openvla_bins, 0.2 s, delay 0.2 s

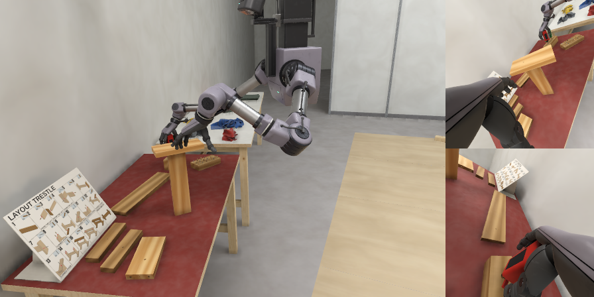R -333 -27 1993, 6 94 35, -75 27 -60, 69, tips 15 5 124, 24 89 126, 5 89 125, -15 89 122, -37 88 109. L -90 7 1158, 10 95 31, 79 12 -61, 96, tips 15 31 111, 28 -125 111, 5 -126 112, -18 -126 109, -44 -119 89. Base. Camera 801, -6 -94 -34

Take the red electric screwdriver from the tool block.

128 128 128 128 128 128 141 128 130 128 128 125 128 128 125 128 128 125 128 129 125 128 128 128 128 128 128 128 255 128 128 128 128 128 128 128 128 128 128 128 128 128 128 128 128 128 128
